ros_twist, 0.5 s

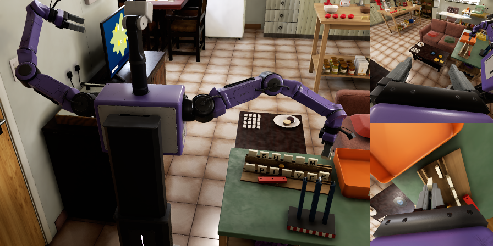R 220 -802 138, 1 0 -100, -90 43 -1, 10. L 480 378 652, 37 -82 -43, -93 -34 -13, 94. Base. Camera -1214 -348 1148, 85 12 -52, 12 -99 -3

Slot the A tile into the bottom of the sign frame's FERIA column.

right_twist: {linear: {x: -0.176, y: 0.074, z: 0.108}, angular: {x: -0.01, y: 0.01, z: -1.74}}
right_gripper: {position: 0.000}
left_twist: {linear: {x: 0.000, y: 0.000, z: 0.000}, angular: {x: 0.00, y: 0.00, z: 0.00}}
left_gripper: {position: 0.094}
cmd_vel: {linear: {x: 0.000, y: 0.000}, angular: {z: 0.000}}
